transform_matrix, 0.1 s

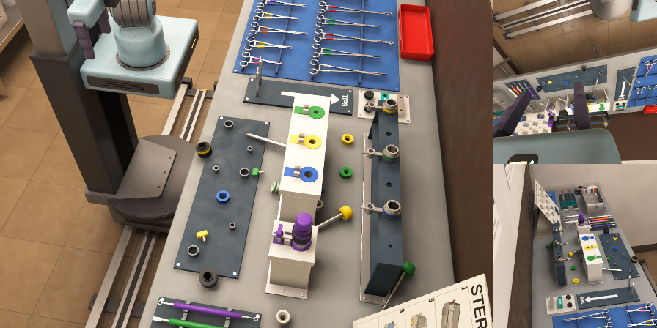R 176 -393 359, 0 0 -100, 0 100 0, 72. Base. Camera 596 -1130 917, -11 62 -77, 98 18 0
matrix: -1.000 0.000 0.000 0.176 0.000 1.000 -0.001 -0.393 0.000 -0.001 -1.000 0.359; gripper: 0.072
base: 0.000 0.000 0.000

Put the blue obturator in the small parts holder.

matrix: -1.000 0.000 0.000 0.176 0.000 1.000 0.000 -0.394 0.000 0.000 -1.000 0.359
base: 0.000 0.017 0.000
